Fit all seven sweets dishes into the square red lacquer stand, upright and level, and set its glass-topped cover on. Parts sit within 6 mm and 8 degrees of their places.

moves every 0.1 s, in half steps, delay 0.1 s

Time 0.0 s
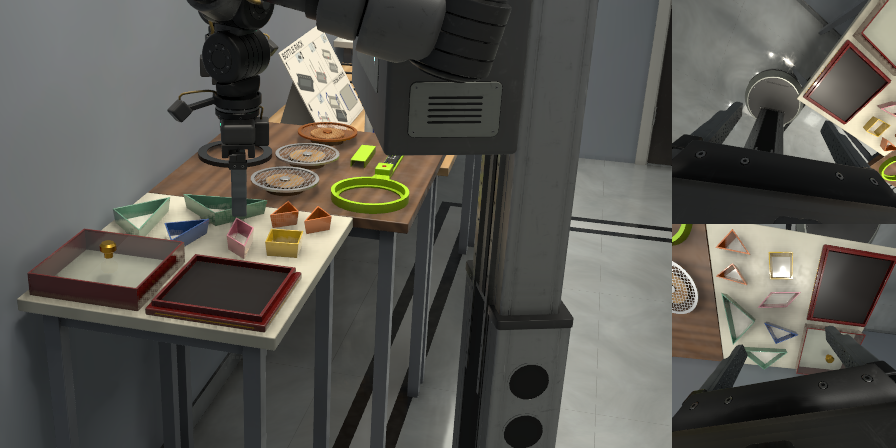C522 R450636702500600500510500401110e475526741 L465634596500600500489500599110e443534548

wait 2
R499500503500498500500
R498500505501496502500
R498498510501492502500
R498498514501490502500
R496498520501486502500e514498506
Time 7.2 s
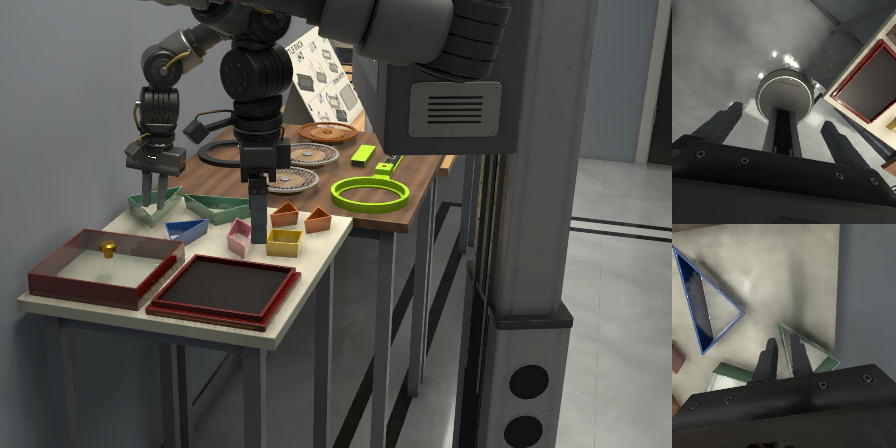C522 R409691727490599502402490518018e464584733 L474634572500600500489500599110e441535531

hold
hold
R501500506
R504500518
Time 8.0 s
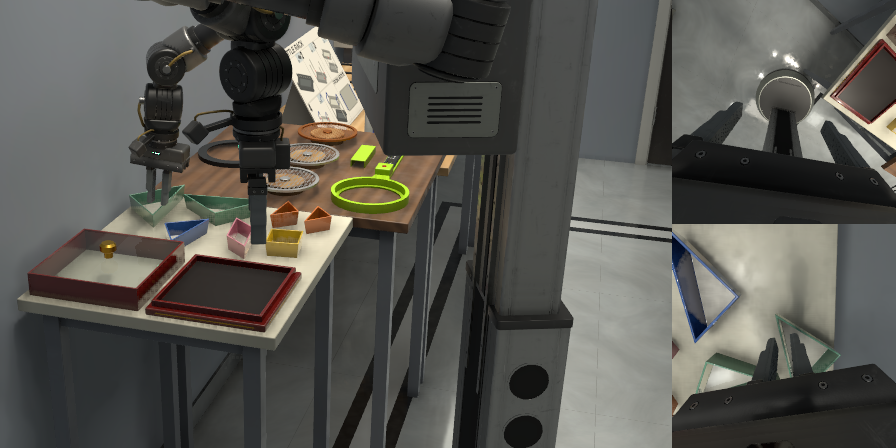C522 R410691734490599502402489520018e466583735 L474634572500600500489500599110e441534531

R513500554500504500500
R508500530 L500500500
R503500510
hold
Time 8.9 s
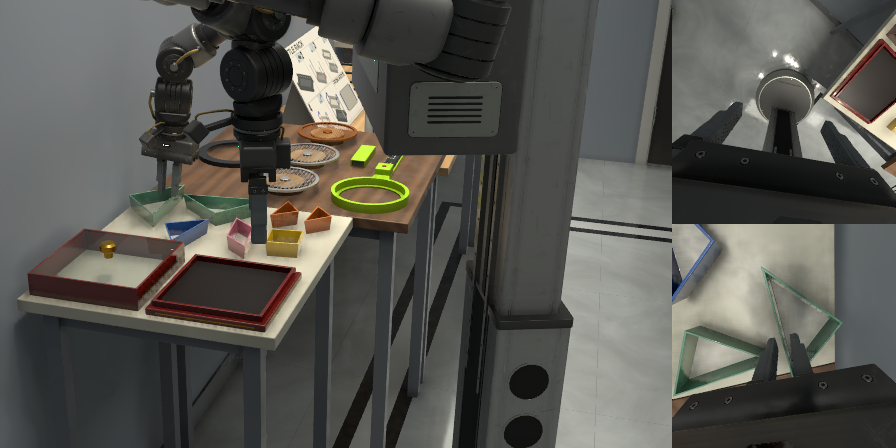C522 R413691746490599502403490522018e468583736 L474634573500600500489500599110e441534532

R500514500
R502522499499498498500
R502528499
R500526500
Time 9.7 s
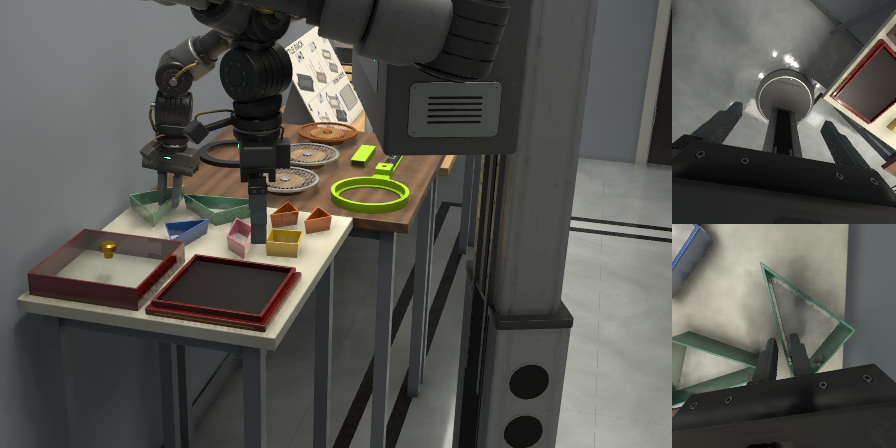C522 R413698746490599502403490521015e466588732 L474634573500600500489500599110e441534532

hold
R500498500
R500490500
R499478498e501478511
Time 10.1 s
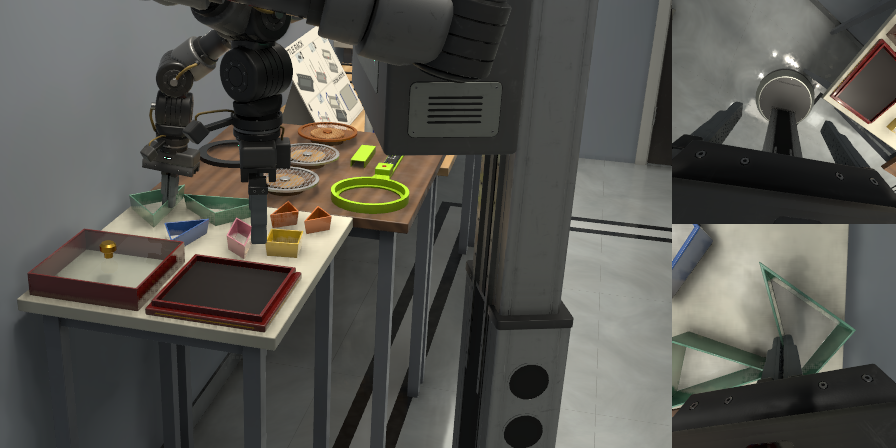C522 R413698746490599502403490521002e466588733 L474634573500600500489500599110e441534532

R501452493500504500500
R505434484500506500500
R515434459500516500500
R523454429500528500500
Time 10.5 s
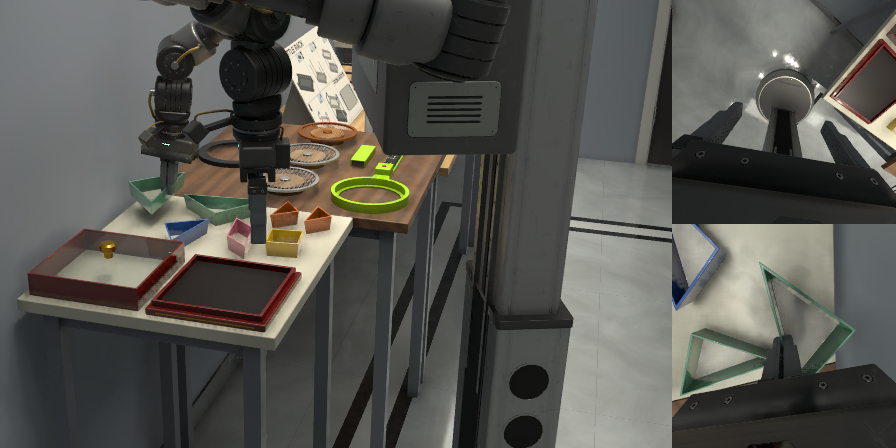C522 R414687743490599503404490527002e470579739 L474634573500600500489500599110e441535532

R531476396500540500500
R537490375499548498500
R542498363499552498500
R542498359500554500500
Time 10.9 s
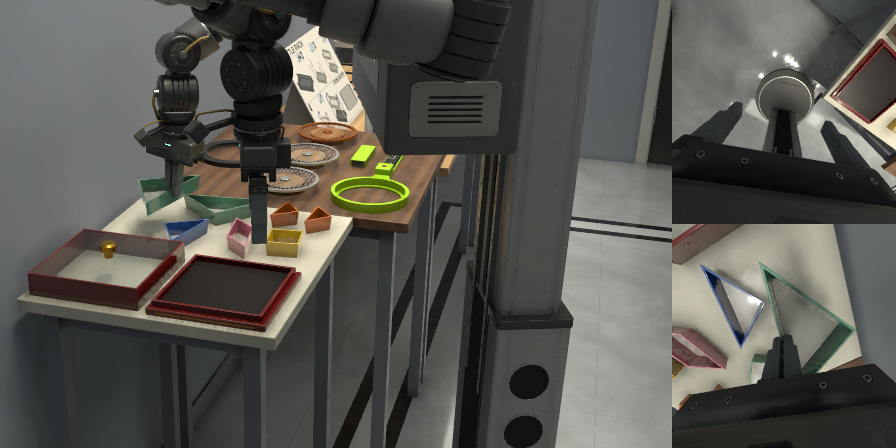C522 R420684723492600505414490551002e472579740 L474634573500600500489500599110e441535532

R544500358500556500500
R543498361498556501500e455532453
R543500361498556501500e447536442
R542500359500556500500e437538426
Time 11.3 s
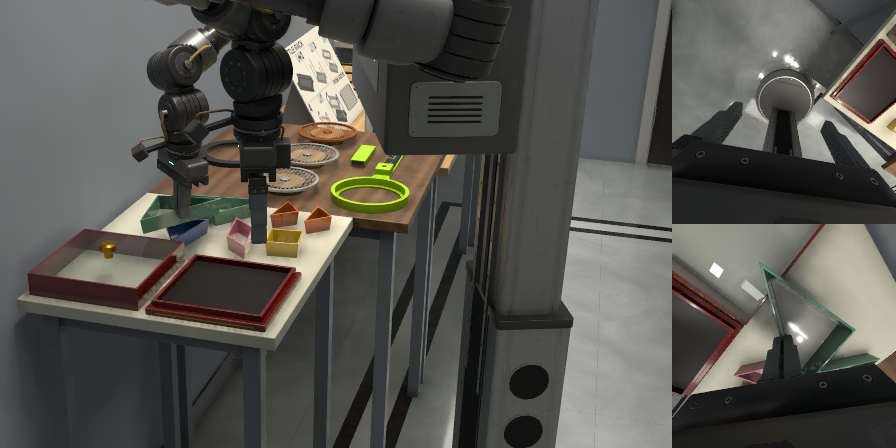C522 R430684691494599508444490582002e463586731 L474634573500600500489500599110e441534532

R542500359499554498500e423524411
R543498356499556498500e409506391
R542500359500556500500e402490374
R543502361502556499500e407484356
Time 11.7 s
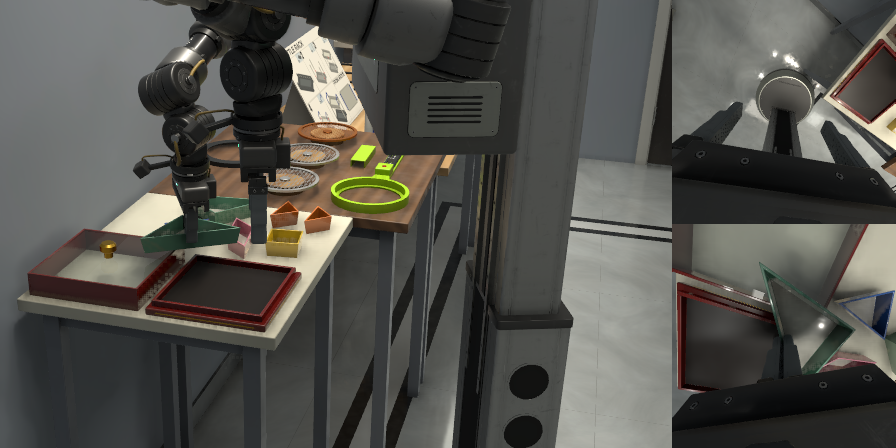C522 R438684663498600509478491597002e446589711 L474634573500600500489500599110e441534532

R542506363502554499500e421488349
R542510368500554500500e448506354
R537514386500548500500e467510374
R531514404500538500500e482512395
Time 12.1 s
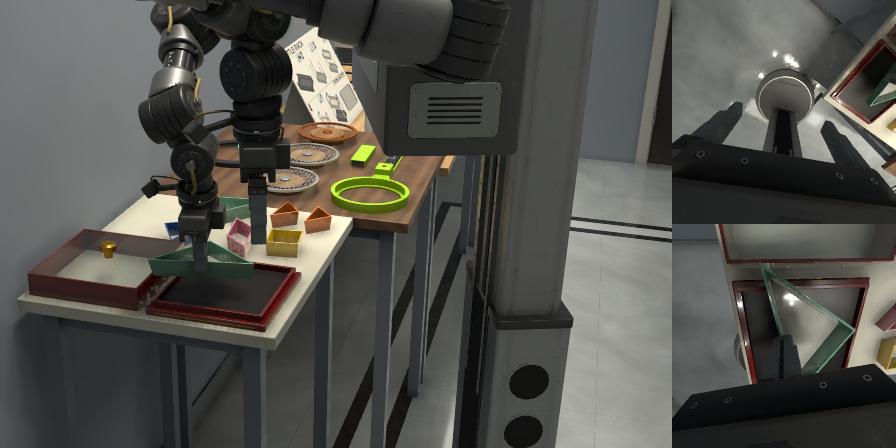C522 R445686640501599510510490599002e435588688 L474634572500600500489500599110e441535532

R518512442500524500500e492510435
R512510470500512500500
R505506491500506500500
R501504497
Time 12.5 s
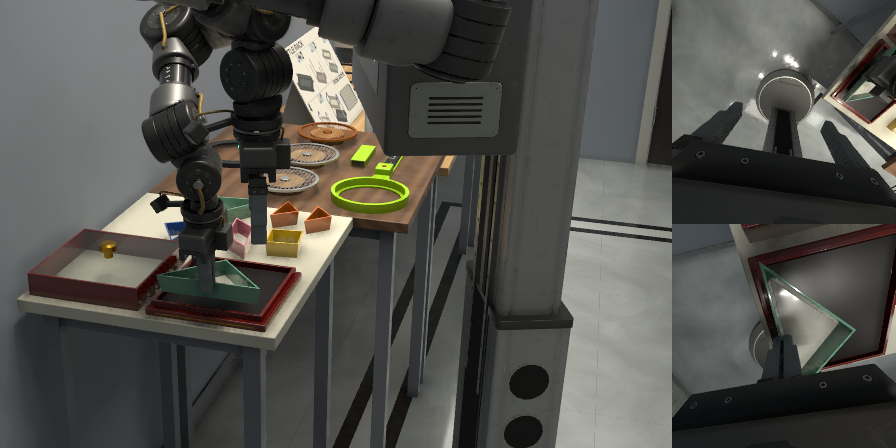C522 R449688629503599510525490596002e433591673 L474634572500600500489500599110e441535532

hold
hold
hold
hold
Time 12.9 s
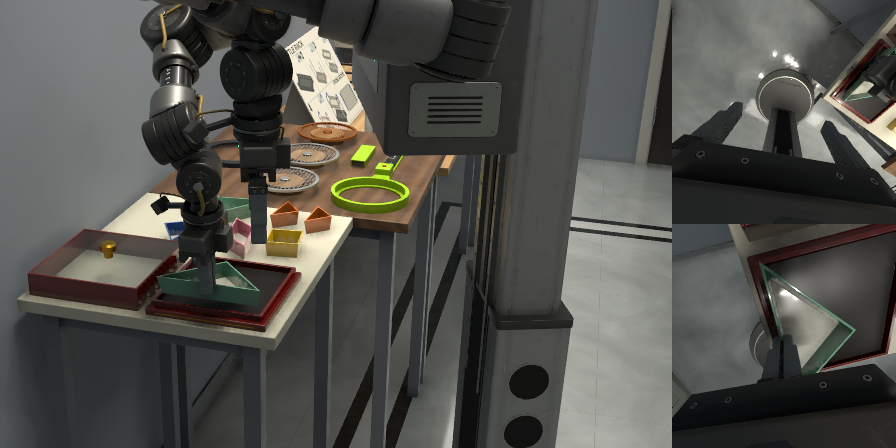C522 R449689629503599510525490596002e433591673 L474634572500600500489500599110e441535532

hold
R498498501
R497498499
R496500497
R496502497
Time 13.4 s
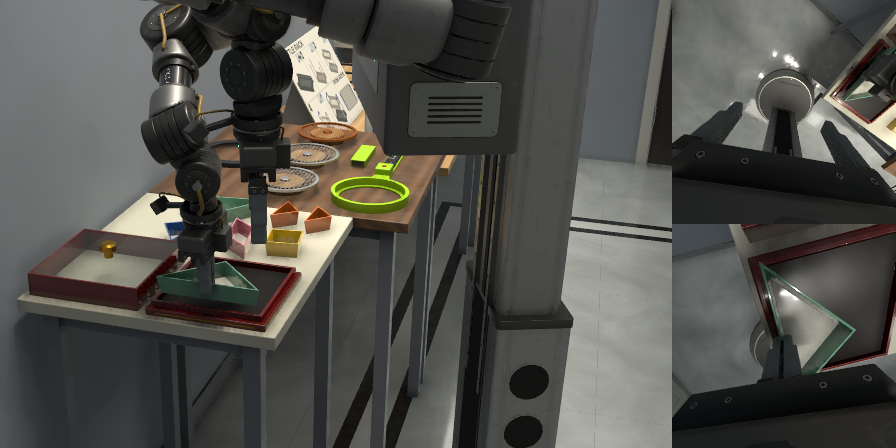C522 R448689629503599510525490596002e433591673 L474634573500600500489500599110e441534532

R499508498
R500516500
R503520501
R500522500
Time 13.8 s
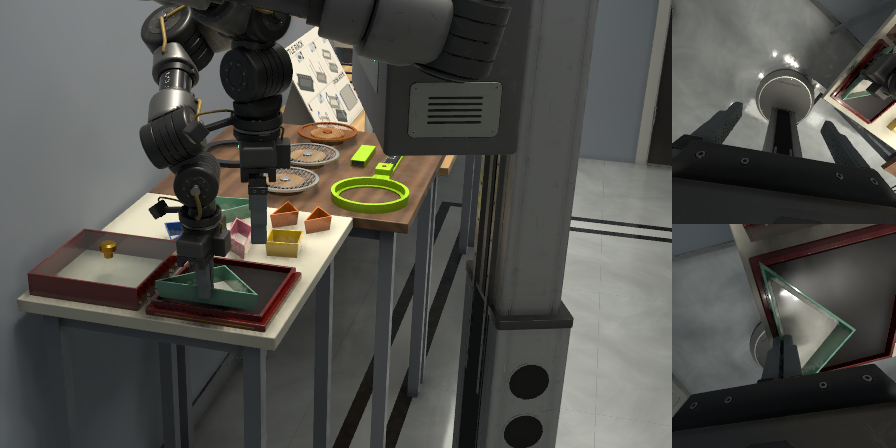C522 R448692628503599510525490596002e434592672 L474634573500600500489500599110e441535532

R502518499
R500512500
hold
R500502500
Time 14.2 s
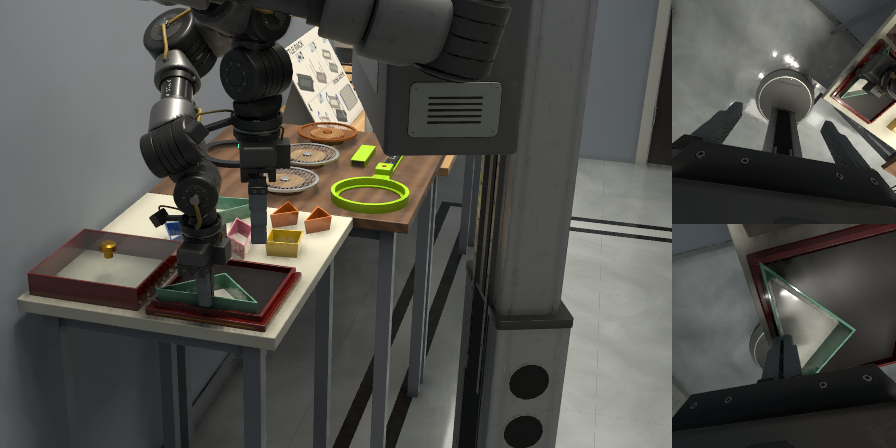C522 R448694628503599510525490596002e435594672 L474634572500600500489500599110e441534532

hold
hold
R500500500500500500516
hold
hold
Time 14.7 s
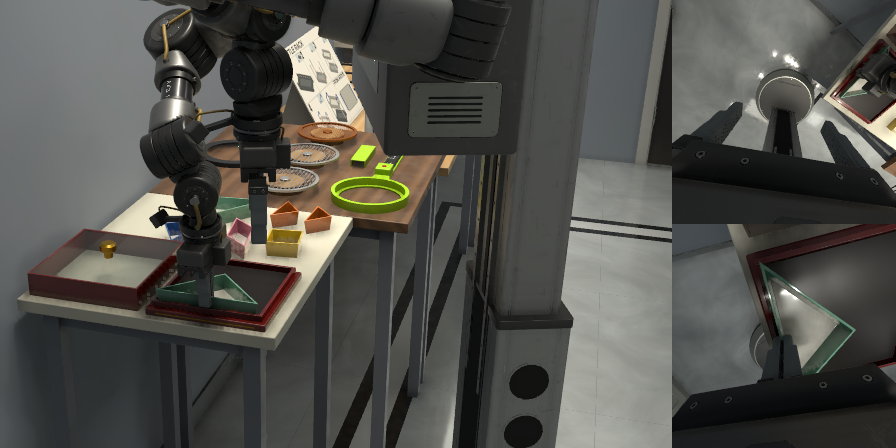C522 R448695628502599510525490596005e435594672 L474634573500600500489500599110e441535532

hold
R502498499
R500488500
R500476500
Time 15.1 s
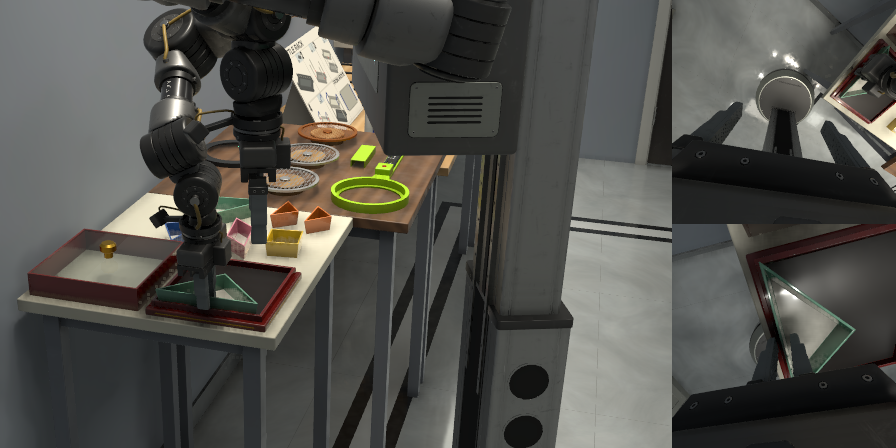C522 R448694628503599510525490596018e434594672 L474634573500600500489500599110e441535532

R501464502
R500462504
R498474523497500499500
R497488548497498499500
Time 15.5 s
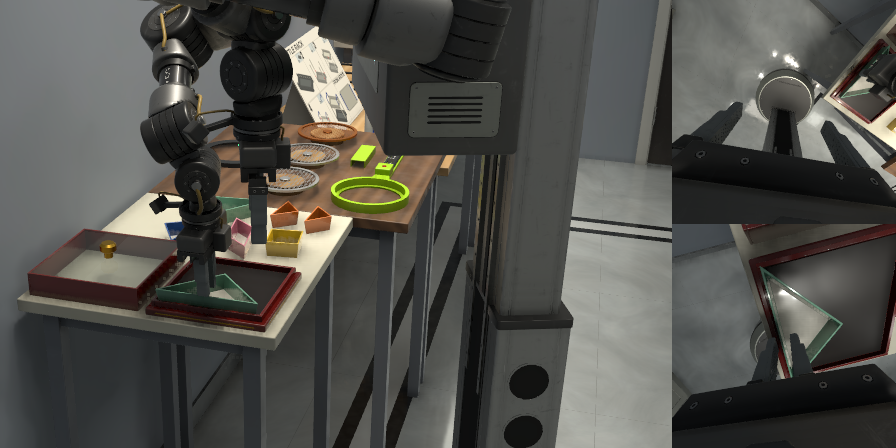C522 R448688629502600510525490596018e433591673 L474634572500600500489500599110e441535532

R497498589496496500500
R494502619494496501500e528478629
R495502643494496501500
R495500648492496502500
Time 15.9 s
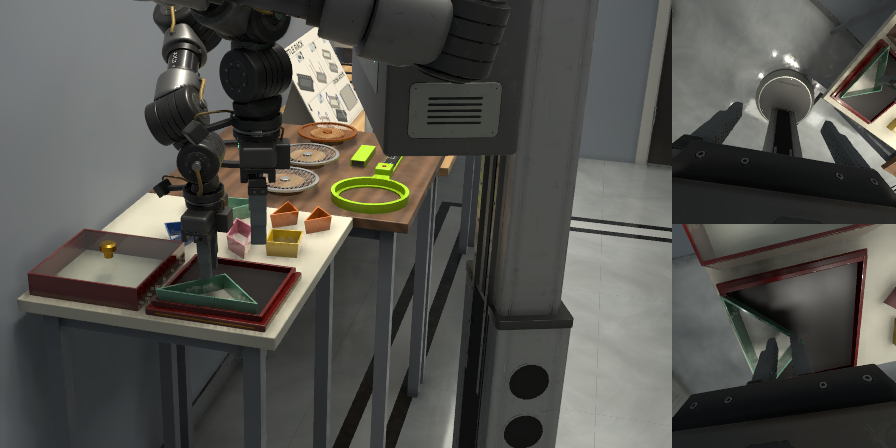C522 R447687651502600506522494597018e438586699 L474634573500600500489500599110e441535532

R495500652492496502500
R494500650494496501500
R494500650494496501500e594458623
R495500648495496503500e595456607
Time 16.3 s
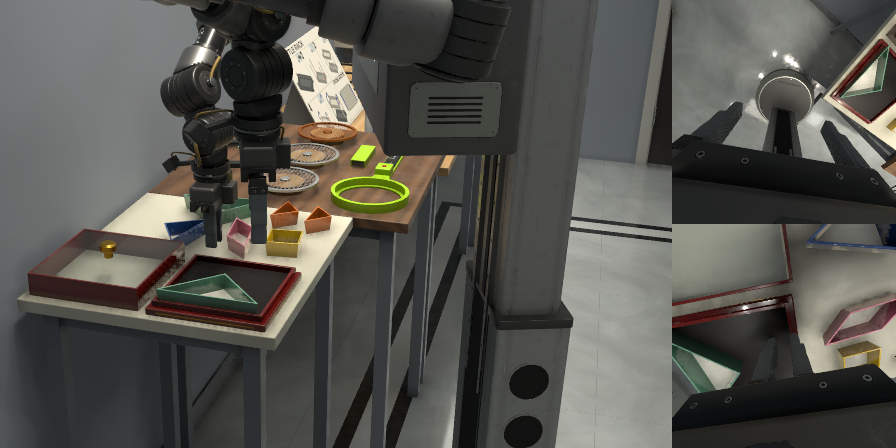C522 R446687681501600501520499598018e456579728 L474634573500600500489500599110e441534532

R493502653493496504500e597460593
R494504650492496502500e590468574
R493506653492496502500e579474557
R491508649494494501500
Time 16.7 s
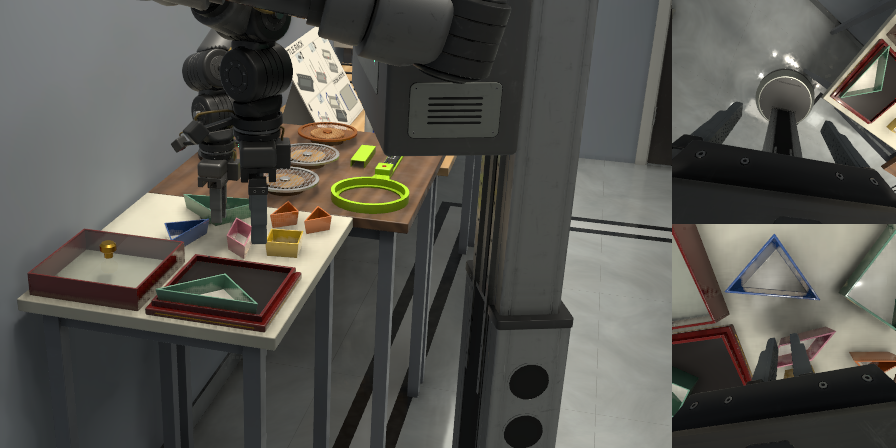C522 R445688708500600496518504598018e470573741 L474634573500600500489500599110e441535531

R492510651494494501500
R494512646494496501500
R495510630495498503500
R496508605496498502500
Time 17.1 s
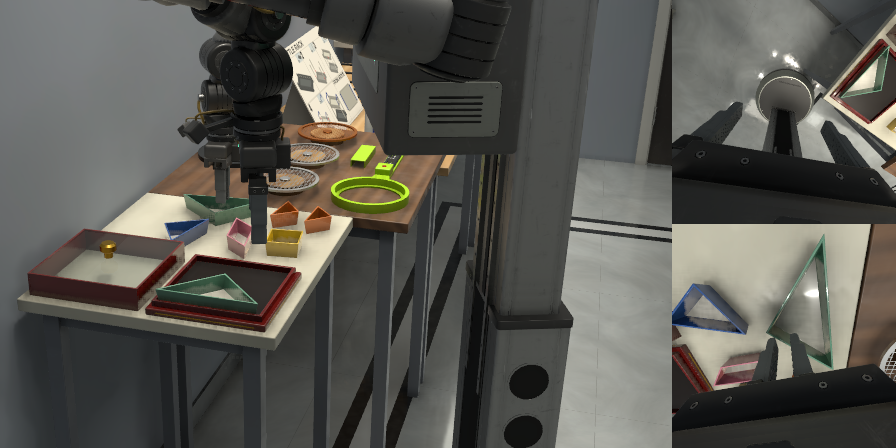C522 R444690738500600491515509599018e481571747 L474634573500600500489500599110e441535532

R496506569498498501500
R497504535498498501500
R499500512
hold
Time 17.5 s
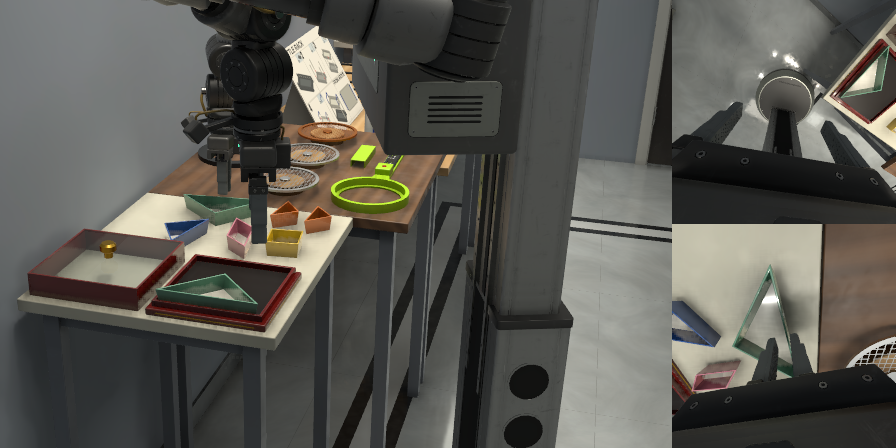C522 R443691751499599489513511599018e481572747 L474634573500600500489500599110e441535532

hold
hold
R502502499
R502506499
R501516497503500501500
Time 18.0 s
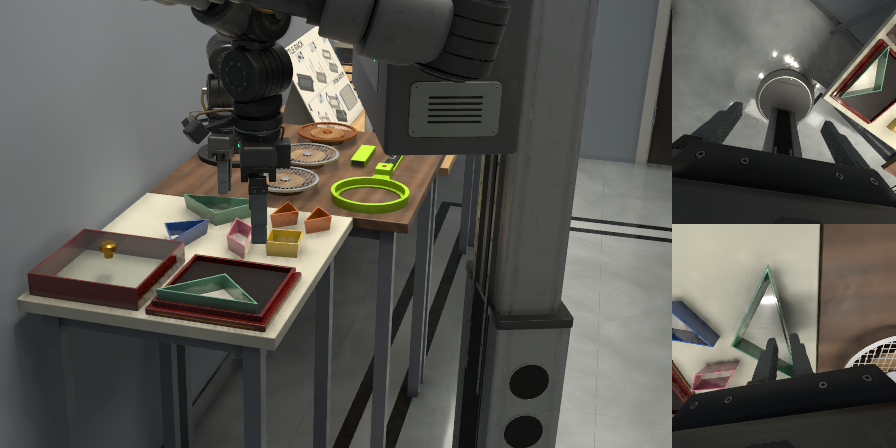C522 R443691751499599489513511599018e481572747 L474634573500600500489500599110e441535532

R501524497
R500528500
R500526500
R500518500
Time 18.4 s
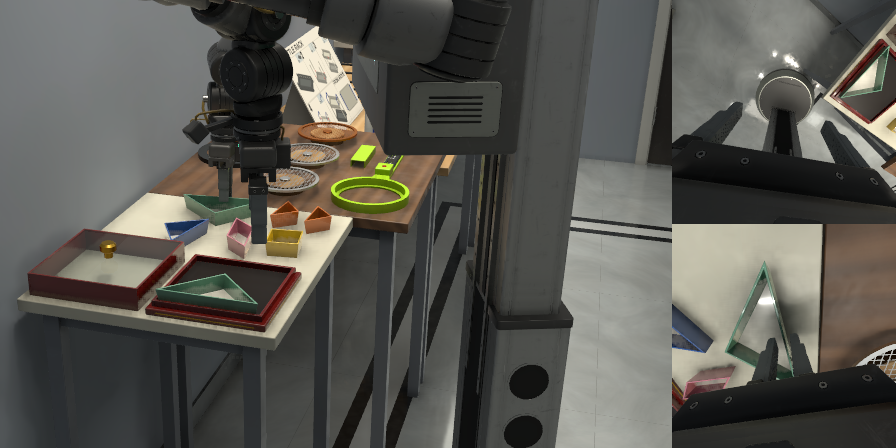C522 R443696750499600490513510599018e480575746 L474634573500600500489500599110e441535532

R500510500500500500482
R500504500
hold
hold
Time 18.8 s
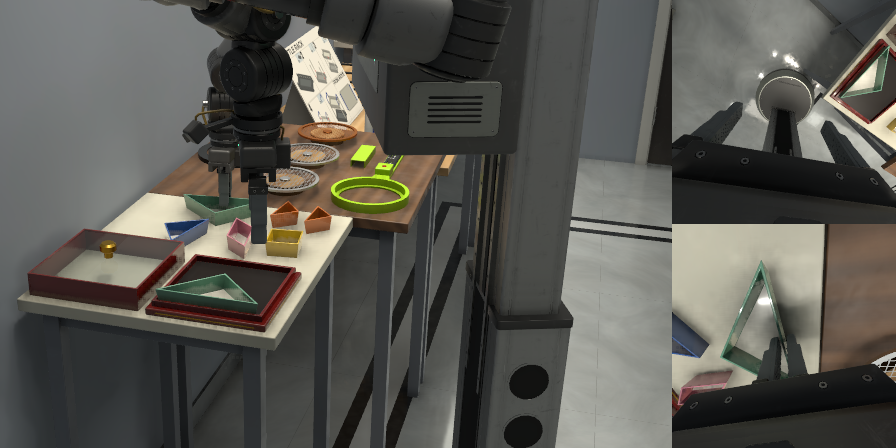C522 R443698750499600490513510599004e479577745 L474634573500600500489500599110e441535532

R501498497
R499492494500498500500
R498480483500492500500
R496456460500482500500e501464511
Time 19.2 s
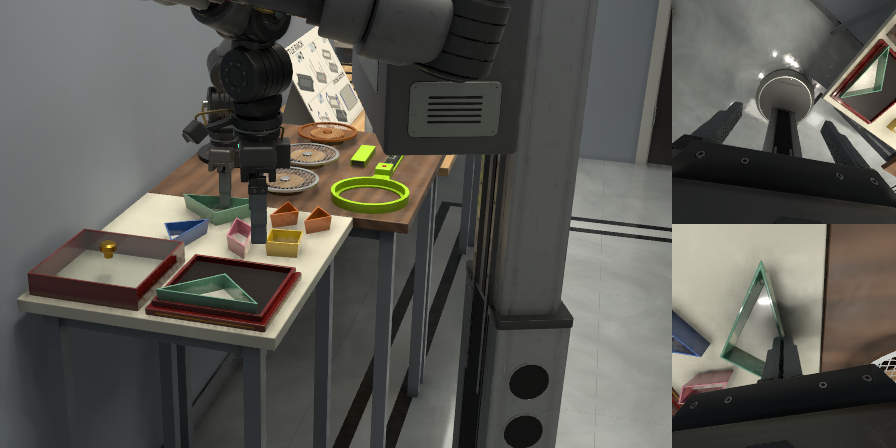C522 R443698750499600490512510599002e479577745 L474634573500600500489500599110e441535532

R492436430500470500500
R488430399500456500500
R487440375499446498500
R485462365499442498500
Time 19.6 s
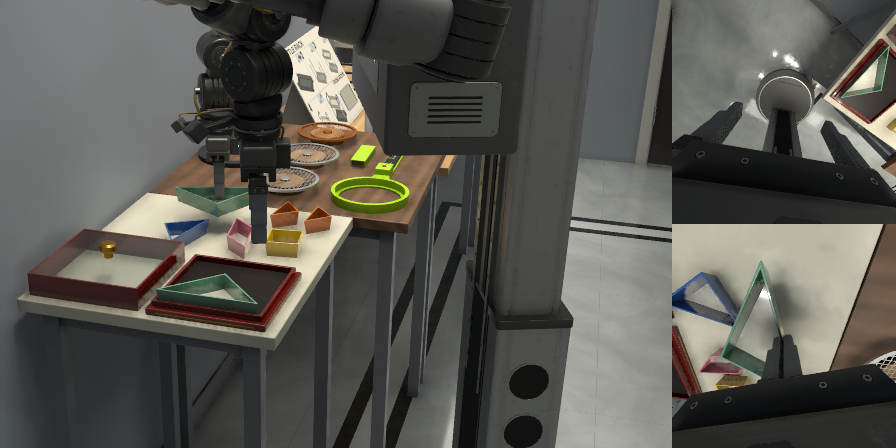C522 R441686734501600491488509599002e480569747 L474634573500600500489500599110e441534532

R483484361499440498500
R484498359497438499500e422508451
R485500360497438499500e415510440
R485500360500440500500e412512430
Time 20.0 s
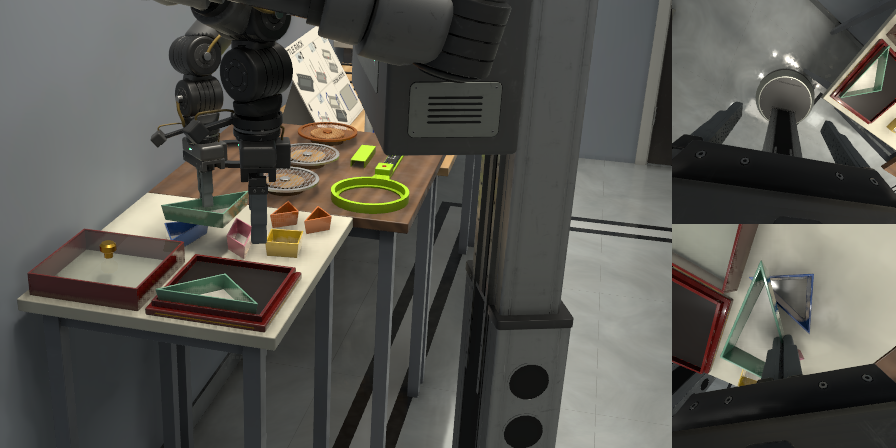C522 R438683703506600492444510582002e465569738 L474634573500600500489500599110e441534532

R485498360500440500500e411514419
R486500362499440498500e412518407
R486502362497440499500e413514396
R487506368499444498500e422518391
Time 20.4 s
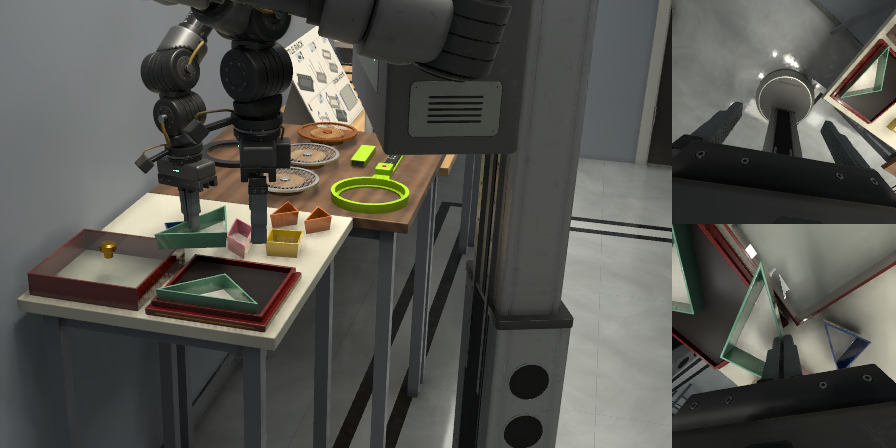C522 R435683679509599495418510557002e451571725 L474634573500600500489500599110e441534532

R487506384498450501500e435514396
R491506413500462500500e456512419
R495506445500476500500e473508444
R498502474500488500500
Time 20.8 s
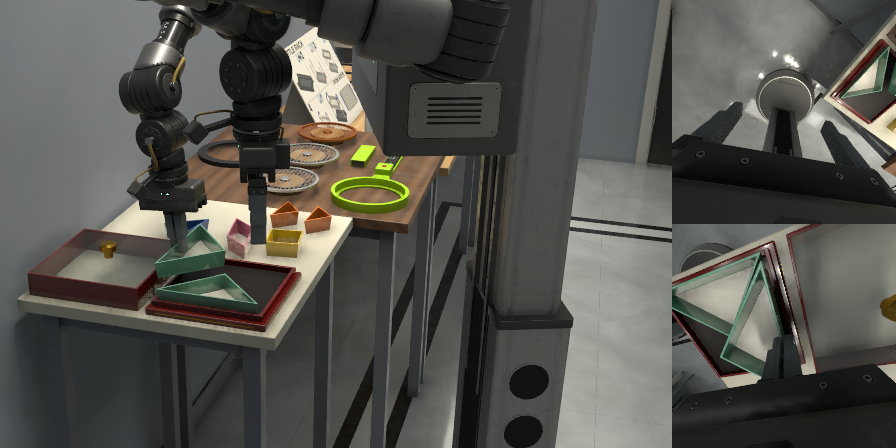C522 R432685657510599498404510527002e437574703 L474634572500600500489500599110e441534532

R500500491
hold
R500500500
hold
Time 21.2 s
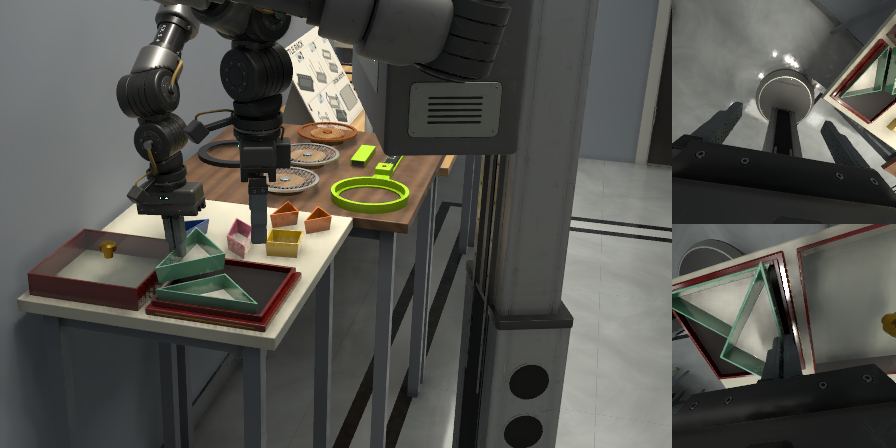C522 R432685656510600498404510525002e436574701 L474634573500600500489500599110e441534532

hold
hold
hold
R500500500
R500506500
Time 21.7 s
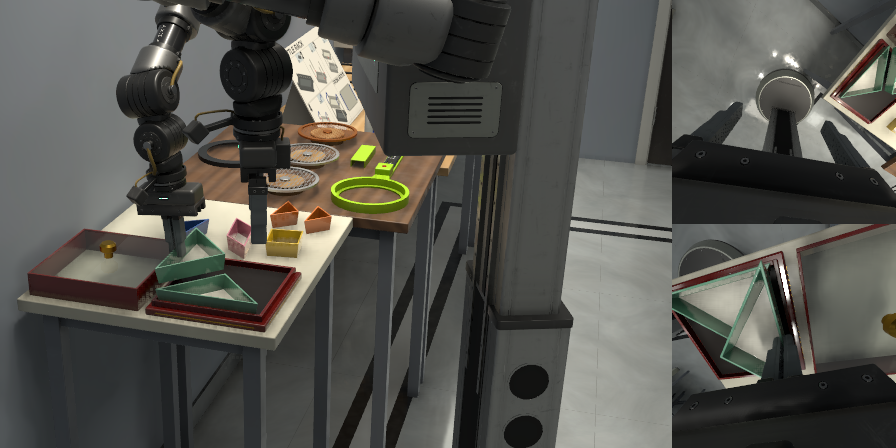C522 R432685656510600498404510525002e436575701 L474634573500600500489500599110e441535532

R500516500
R502526499497500499500
R500532500
R500534500
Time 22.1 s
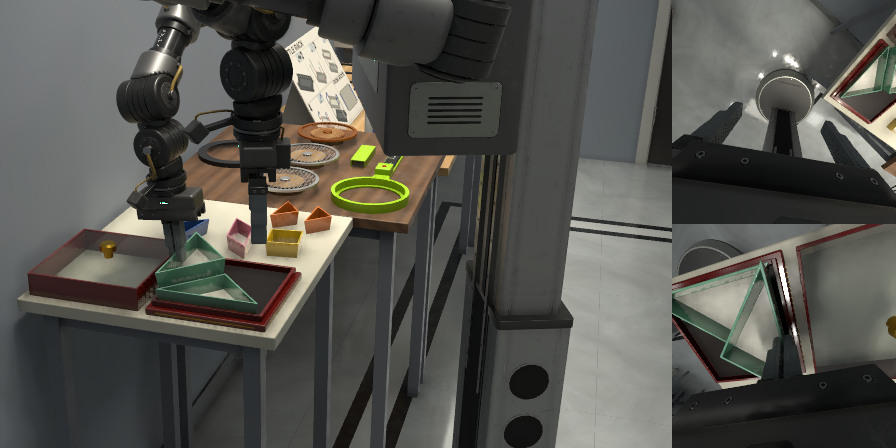C522 R432689656510599497404511525002e437578701 L474634572500600500489500599110e441535532

R500528500
R500520500
R500510500
R499504498
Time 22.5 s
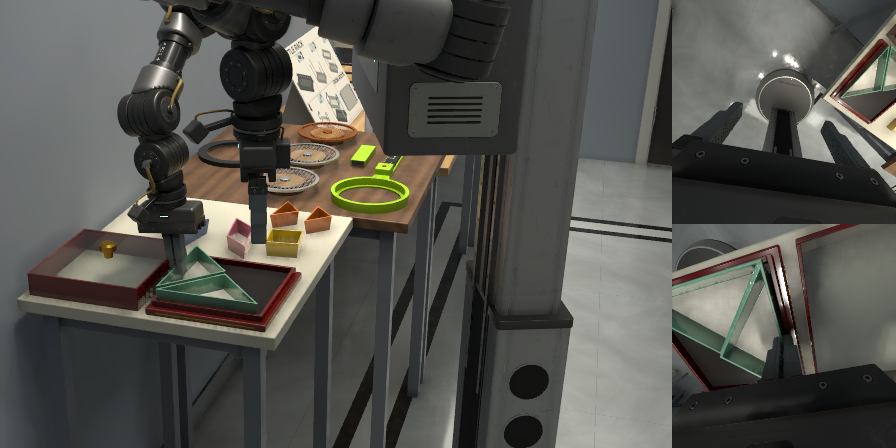C522 R432695656510599497404511525002e437581700 L474634573500600500489500599110e441534532

hold
R500500500500500500500
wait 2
R500500500500500500516
hold
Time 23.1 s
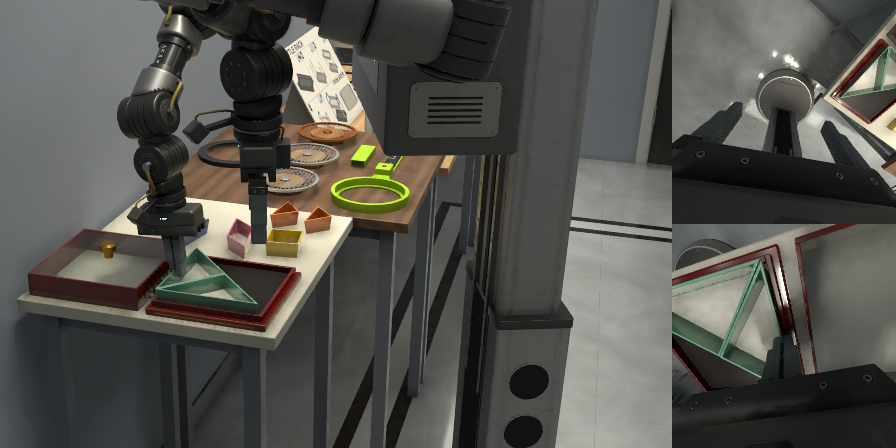C522 R432695656510599497404511525002e437581699 L474634572500600500489500599110e441535532

hold
hold
R500494500
R502482499
